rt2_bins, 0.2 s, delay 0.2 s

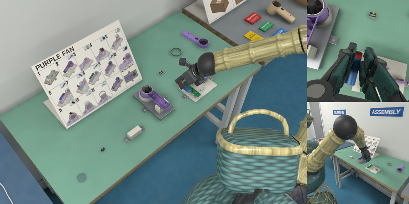R 674 -206 89, 48 14 -87, 27 -96 0, 17. Base. Camera -123 335 1189, 54 -27 -79, -44 -90 0

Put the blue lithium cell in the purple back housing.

0 122 161 135 128 128 128 235 128 128 128
